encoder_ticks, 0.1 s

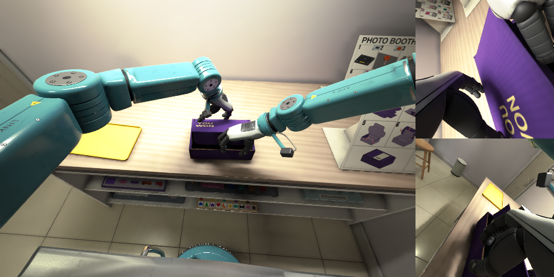R joints 112 24 -142 99 4 13 85, 454 -53 80, -3 11 -99, 15 98 11, 41, tips 15 19 125, 22 74 125, 4 75 125. L joints 86 9 -93 65 70 -58 -10, 592 20 83, 11 37 -92, -42 86 29, 95, tips 19 9 124, 21 -101 125, 4 -100 125. Torso joints 279. Base. Head 5 54. Camera 151 6 564, 58 5 -81, 8 -100 0
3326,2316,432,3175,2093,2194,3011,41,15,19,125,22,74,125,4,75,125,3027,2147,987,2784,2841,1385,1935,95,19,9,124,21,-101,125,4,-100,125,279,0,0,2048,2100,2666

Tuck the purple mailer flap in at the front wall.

3333,2314,430,3185,2092,2177,3011,41,15,19,125,22,74,125,3,77,125,3021,2167,979,2802,2849,1421,1942,80,26,0,126,22,-100,125,4,-100,125,278,0,0,2048,2099,2667
